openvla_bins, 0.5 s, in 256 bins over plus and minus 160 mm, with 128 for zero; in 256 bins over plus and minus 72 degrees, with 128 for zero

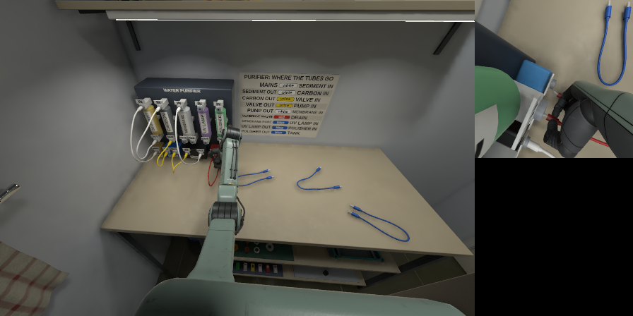R -145 9 916, -81 16 56, 50 68 53, 0, tips 25 42 129, 25 67 131, 8 54 75, -14 51 67. Base. Head -86 43. Camera 690, 0 -73 -68

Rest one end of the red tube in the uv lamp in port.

130 125 129 132 127 126 0 129 135 122 130 122 122 128 128 129 128 128 128 128 128 128 128 128
